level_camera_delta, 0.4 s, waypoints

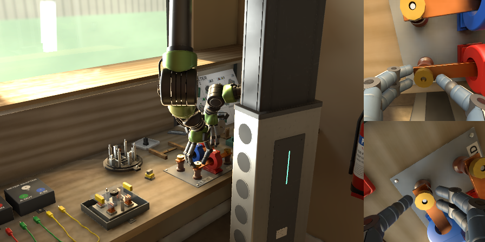R 121 630 1493, 3 100 -6, 33 -7 -94, 35, tips 0 -26 146, 12 26 147, -12 25 147. L 57 629 1295, -5 100 -4, 85 7 52, 35, tips 0 27 145, 12 -25 147, -12 -25 146. Base. Camera 702, 0 33 94, 100 1 0

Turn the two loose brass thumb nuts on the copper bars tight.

R498499500501433502499t500501499i500500500m500500500 L500499502502434500501t500500500i500500500m500500500 B500500500
